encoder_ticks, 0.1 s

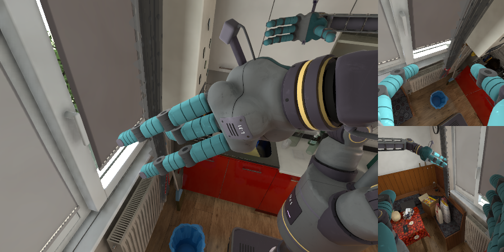R joints -9 -31 -35 114 51 87 0, 372 -275 1872, 42 90 -7, 90 -43 -10, 202, tips 0 -119 232, 37 116 235, 0 116 235, -37 116 235. L joints 21 -8 5 99 36 55 30, 666 299 1782, 67 -51 -54, -49 -85 20, 118, tips 0 83 232, 37 -164 207, 0 -64 234, -37 -164 207. Torso joints 382. Camera 597 659 2013, 17 -78 -60, -96 -26 6
1946,1698,1648,3345,2625,3034,2050,202,0,-119,232,37,116,235,0,116,235,-37,116,235,2285,1954,2101,3176,2454,2676,2392,118,0,83,232,37,-164,207,0,-64,234,-37,-164,207,382

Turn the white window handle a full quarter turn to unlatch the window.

1945,1699,1647,3343,2624,3036,2050,202,0,-119,232,37,116,235,0,116,235,-37,116,235,2276,2003,2164,3136,2338,2599,2534,98,0,72,232,37,-165,207,0,-52,234,-37,-164,207,382
